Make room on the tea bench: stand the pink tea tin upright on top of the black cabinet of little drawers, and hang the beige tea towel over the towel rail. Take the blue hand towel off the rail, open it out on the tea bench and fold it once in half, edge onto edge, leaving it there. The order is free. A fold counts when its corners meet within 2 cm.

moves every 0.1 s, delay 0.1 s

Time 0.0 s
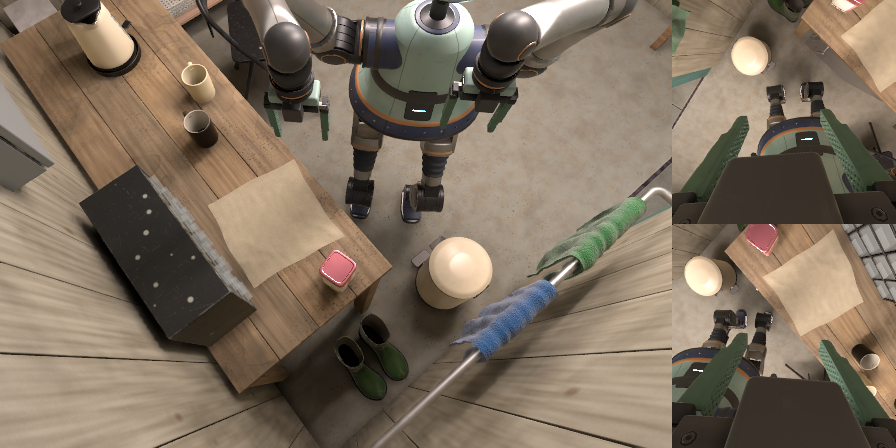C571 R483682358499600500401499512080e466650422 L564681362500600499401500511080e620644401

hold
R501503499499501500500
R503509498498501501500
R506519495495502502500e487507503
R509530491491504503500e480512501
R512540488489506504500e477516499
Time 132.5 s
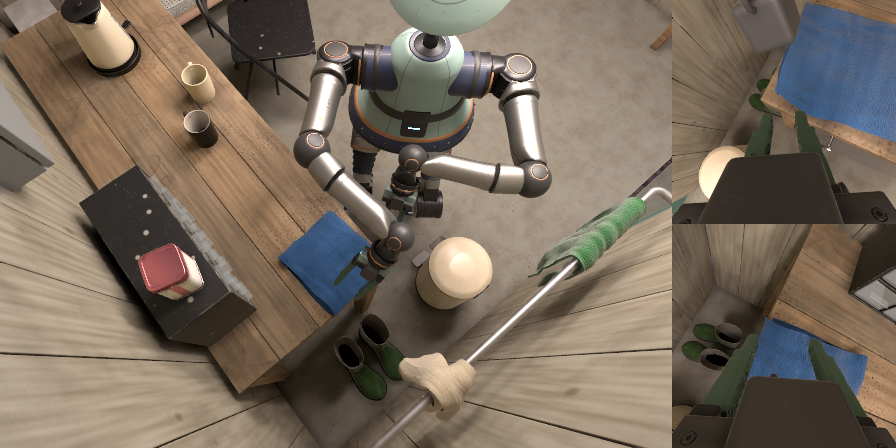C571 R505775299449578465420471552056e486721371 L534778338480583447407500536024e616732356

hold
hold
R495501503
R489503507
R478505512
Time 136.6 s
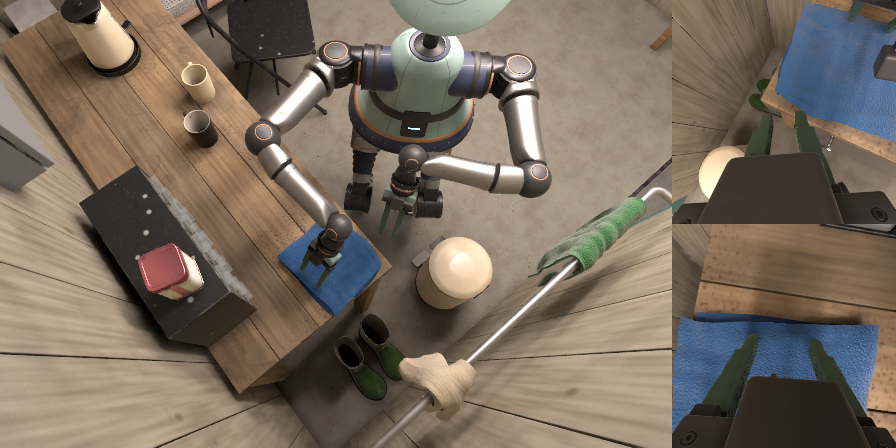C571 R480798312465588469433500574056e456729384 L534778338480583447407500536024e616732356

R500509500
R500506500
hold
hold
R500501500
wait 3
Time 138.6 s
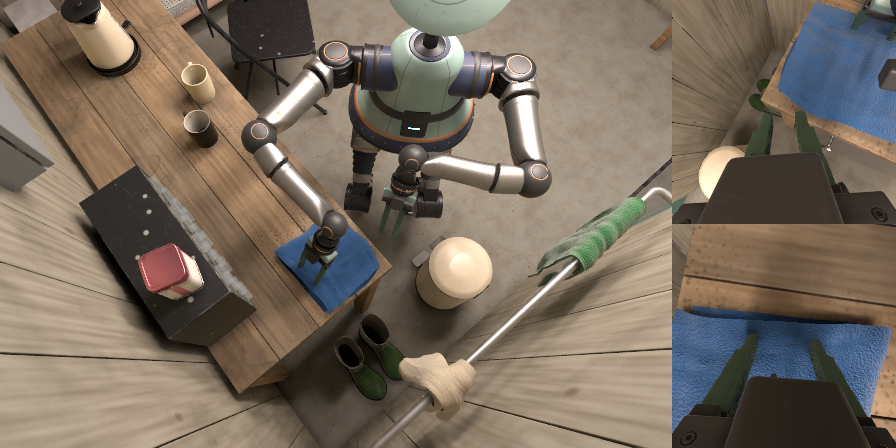C571 R477802315465588468433500574056e453731387 L534778338480583447407500536024e616732356

R500495500
R500490500
R501483501500500500524
R504475502
R507469503
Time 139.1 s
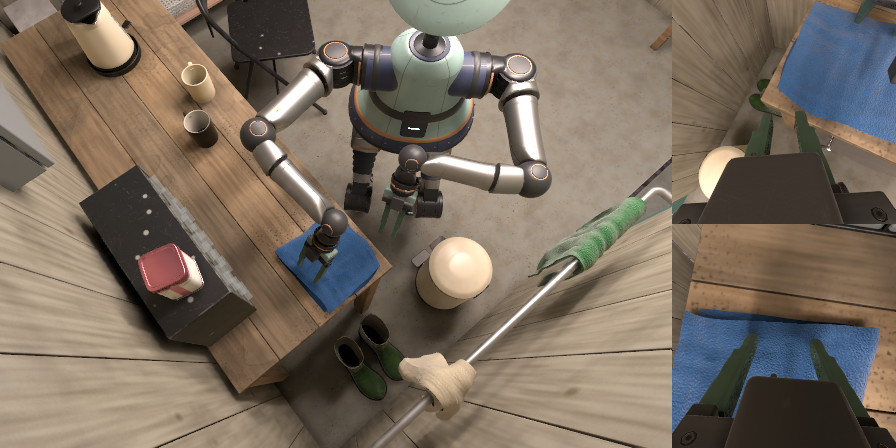C571 R478796315465588468433500574063e452729387 L534778338480583447407500536024e616732356

R510463505
R512461507
R512462506
R511467505
R508476504
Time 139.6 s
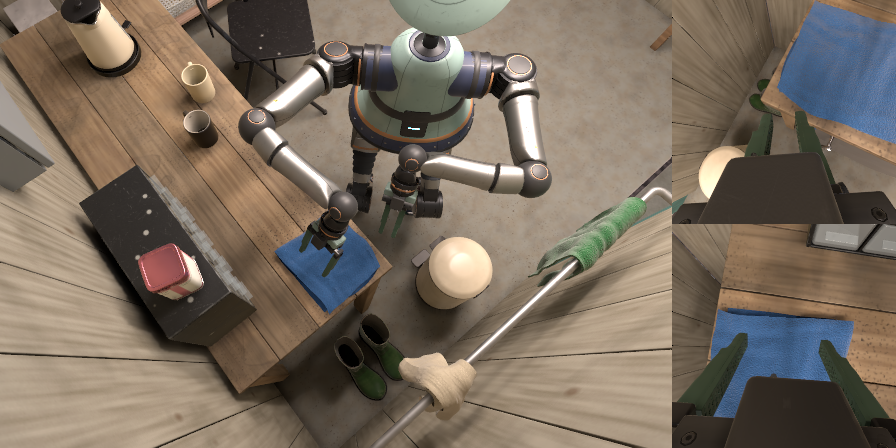C571 R483776318465588468433501575080e453721388 L534778338480583447407500536024e616732356

R505484503
R502493501
hold
hold
hold
R500500500
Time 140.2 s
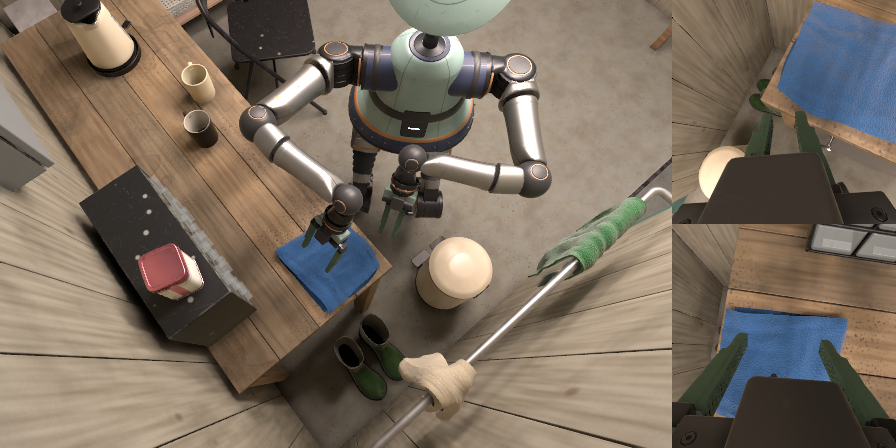C571 R485770319465588468433500575080e455718387 L534778338480583447407500536024e616732356

L500499500500500500540
L500497501500500500540
L501494502500500500540
L501491504500500500540
L502488505500500500536
L502486505
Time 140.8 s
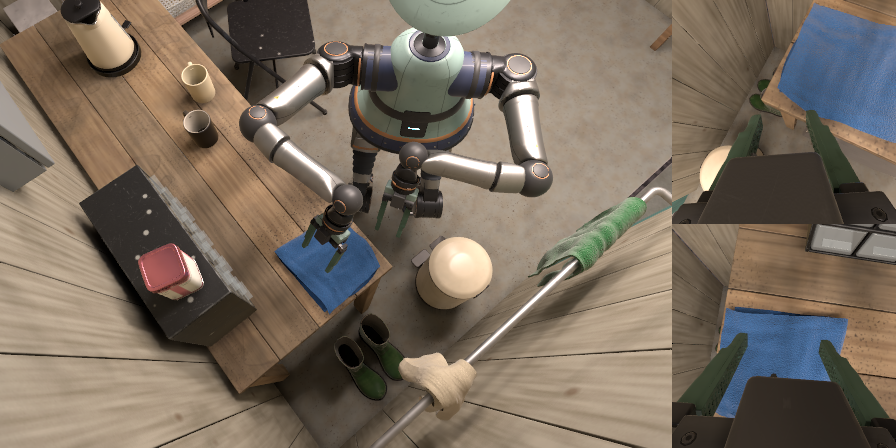C571 R485770319465588469433500575080e455717387 L534776339480583447407500536053e616731356

L502486504e501497500
L502490504
L501494503
L500496501
hold
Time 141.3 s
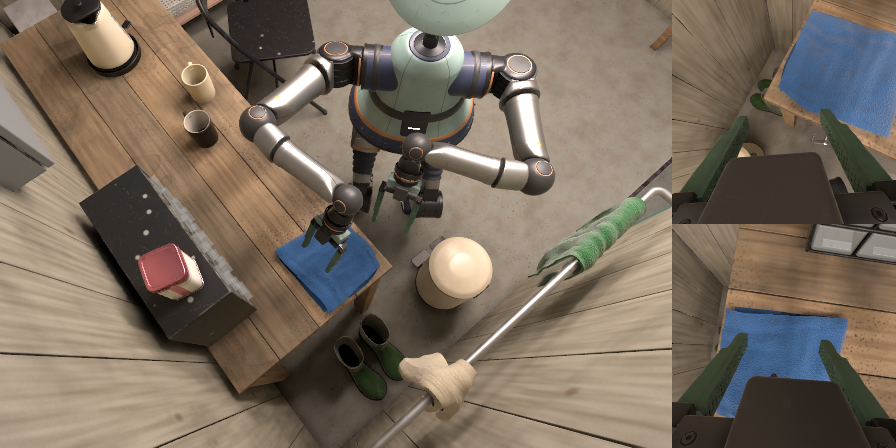C571 R485770319465588468433500575080e455717387 L535770341480583447407500536080e616729356

hold
hold
hold
hold
hold
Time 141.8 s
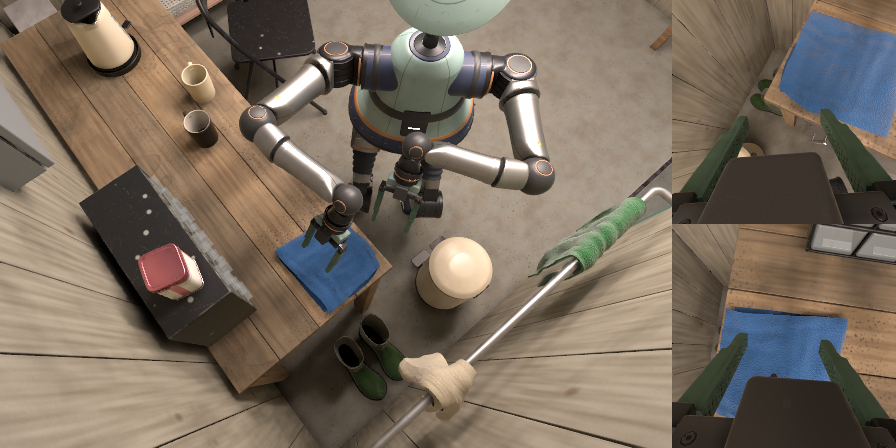C571 R485770319465588469433500575080e455717387 L535769341480583447407500536080e616728356

hold
hold
hold
hold
hold
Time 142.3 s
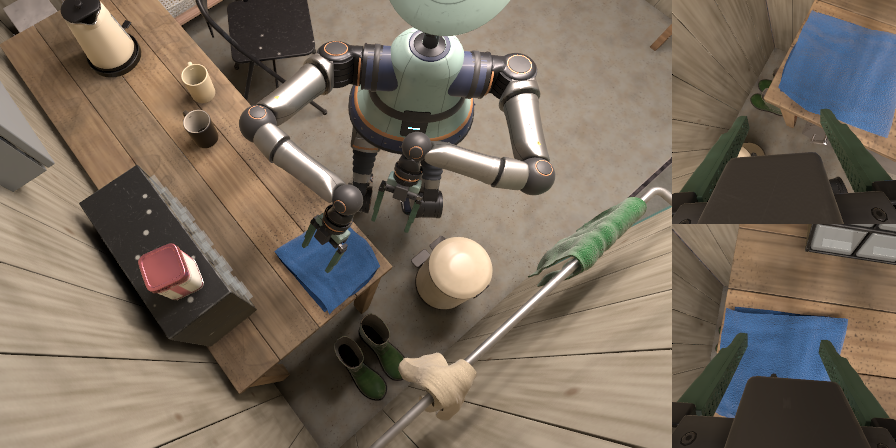C571 R485770319465588469433500575080e455717387 L535769341480583447407500536080e616728356

done
